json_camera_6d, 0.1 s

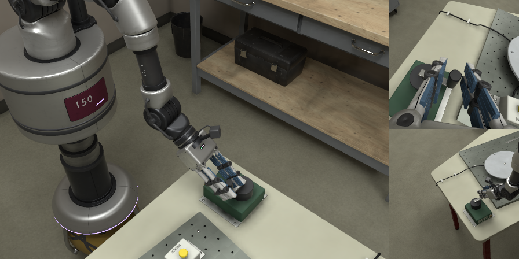R 90 145 1027, 66 74 15, -53 60 -59, 35. Camera 1741, -2 -71 -70
{"arm": {"position": [0.090, 0.145, 1.027], "rotation": [0.530, -0.310, -0.790, -0.533, 0.602, -0.594], "gripper": 0.035}}

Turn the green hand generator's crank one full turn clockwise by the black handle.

{"arm": {"position": [0.073, 0.123, 1.020], "rotation": [0.530, -0.310, -0.790, -0.533, 0.603, -0.594], "gripper": 0.072}}
